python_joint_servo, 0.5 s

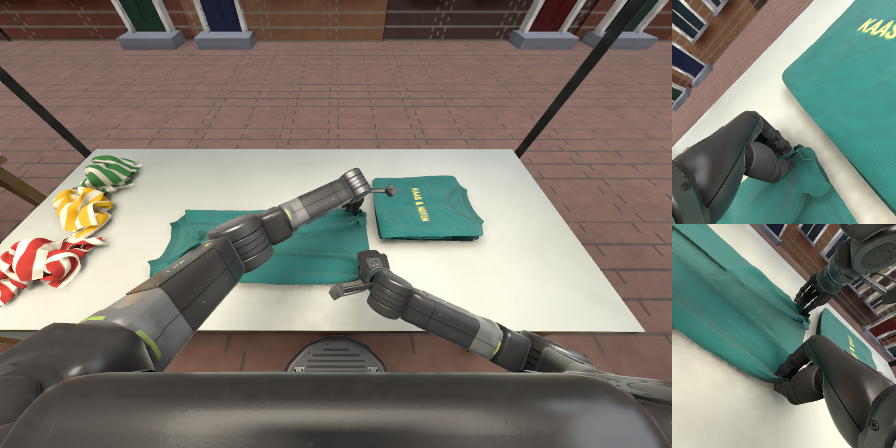R joints 15 32 -61 126 -9 -83 63, 329 -79 818, 9 1 -100, 99 8 9, 1, tips 14 36 125, 20 50 126, 3 53 124, -12 47 121, -28 49 109. L joints 57 -4 -71 52 25 -65 55, 571 -68 816, -8 1 -100, -99 7 8, 0, tips 15 -33 125, 21 -49 125, 2 -48 126, -12 -47 122, -28 -49 109. Torso joints 351. Base. Head 0 54. Camera 68 -1 1433, 58 0 -81, 0 -100 0
right.servo_j([0.260, 0.550, -1.071, 2.191, -0.164, -1.447, 1.093])
right.gripper.move(0.001)
right.move_thumb(0.014, 0.036, 0.125)
right.move_index(0.020, 0.050, 0.126)
right.move_middle(0.003, 0.053, 0.124)
right.move_ring(-0.012, 0.047, 0.121)
right.move_little(-0.028, 0.049, 0.109)
left.servo_j([1.002, -0.070, -1.242, 0.912, 0.441, -1.130, 0.968])
left.gripper.move(0.000)
left.move_thumb(0.015, -0.033, 0.125)
left.move_index(0.021, -0.049, 0.125)
left.move_middle(0.002, -0.048, 0.126)
left.move_ring(-0.012, -0.047, 0.122)
left.move_little(-0.028, -0.049, 0.109)
torso.move(0.351)
base.move(0.000, 0.000, 0.000)
head.move(0.001, 0.942)

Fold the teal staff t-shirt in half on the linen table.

right.servo_j([0.273, 0.530, -1.069, 2.221, -0.154, -1.501, 1.077])
right.gripper.move(0.000)
right.move_thumb(0.019, 0.069, 0.109)
right.move_index(0.019, 0.031, 0.116)
right.move_middle(0.004, 0.047, 0.121)
left.servo_j([1.036, -0.036, -1.280, 0.966, 0.489, -1.156, 0.991])
left.move_thumb(0.019, -0.066, 0.110)
left.move_index(0.019, -0.031, 0.116)
left.move_middle(0.005, -0.038, 0.121)
left.move_ring(-0.012, -0.048, 0.122)
head.move(-0.001, 0.941)
